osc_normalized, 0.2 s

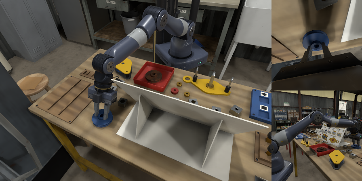R 441 -638 32, 27 -30 -91, 73 69 -1, 35. Camera 916 -630 607, -67 22 -70, 36 93 -6

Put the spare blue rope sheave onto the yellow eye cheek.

[0.003, 0.006, 0.000, 0.000, 0.000, 0.000, 1.00]
